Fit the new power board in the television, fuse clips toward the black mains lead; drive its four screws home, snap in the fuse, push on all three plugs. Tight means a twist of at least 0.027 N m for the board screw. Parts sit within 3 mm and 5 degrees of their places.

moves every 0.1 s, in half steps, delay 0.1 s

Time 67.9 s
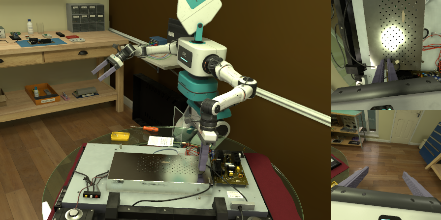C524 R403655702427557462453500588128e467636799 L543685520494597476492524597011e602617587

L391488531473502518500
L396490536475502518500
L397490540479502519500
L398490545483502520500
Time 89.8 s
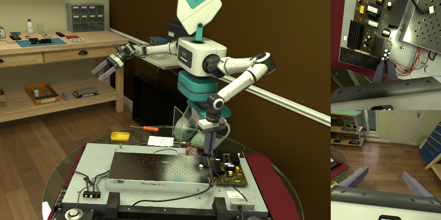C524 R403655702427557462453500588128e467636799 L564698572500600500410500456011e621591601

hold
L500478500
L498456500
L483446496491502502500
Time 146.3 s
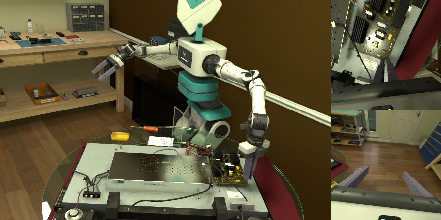C524 R403655702427557462453500588128e467636799 L598690517500600500586500551010e610607590

L457486565500488500500
L451498582502486500500
L448500586501484502500
L448500586501484502500
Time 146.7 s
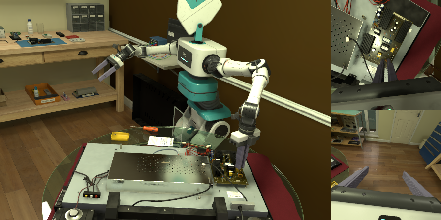C524 R403655702427557462453500588128e467636799 L588687532500600499582500558010e617593598

L446500585502486500500
L444500585502486500500
L446502585502484500500
L446500585501484502500
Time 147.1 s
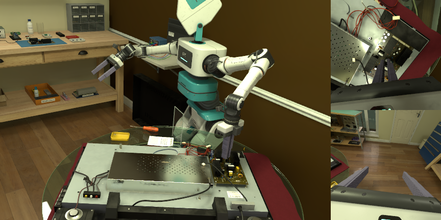C524 R403655702427557462453500588128e467636799 L577687551501600499574500567010e619584603

L446500583501486502500
L452504577502488500500
L459510564502488500500
L474518539
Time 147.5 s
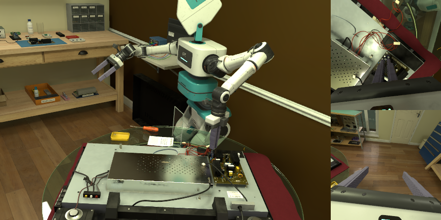C524 R403655702427557462453500588128e467636799 L566688568500600499567500574010e617579605

L490524514
L500518502
hold
hold
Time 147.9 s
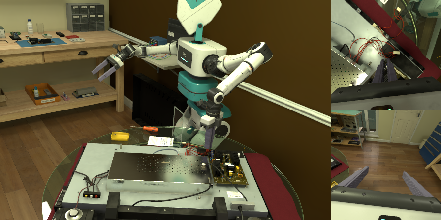C524 R403655702427557462453500588128e467636799 L564692572500600500565500576010e616580603

hold
hold
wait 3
L500510500
L500518500
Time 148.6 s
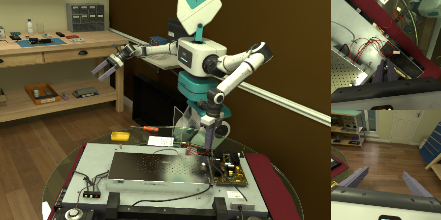C524 R403655702427557462453500588128e467636799 L564692572500600500565500576010e616581603

L500522500
L500522500
L500520500
L500516500
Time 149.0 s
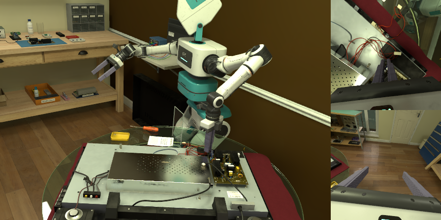C524 R403655702427557462453500588128e467636799 L563697572500600500565500576010e615583601

L502514500
L500512500
hold
hold
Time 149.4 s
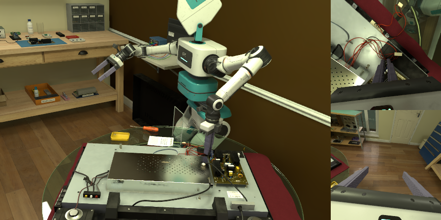C524 R403655702427557462453500588128e467636799 L564699572500600500565500576010e614584600

hold
L500500500500500500490
hold
hold
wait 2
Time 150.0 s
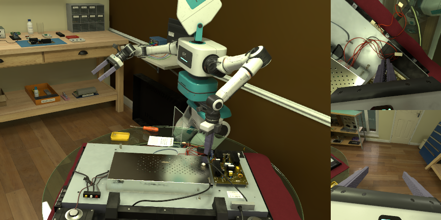C524 R403655702427557462453500588128e467636799 L563699572500600500565500576005e614584600

hold
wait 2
L500498500
L500496500
hold
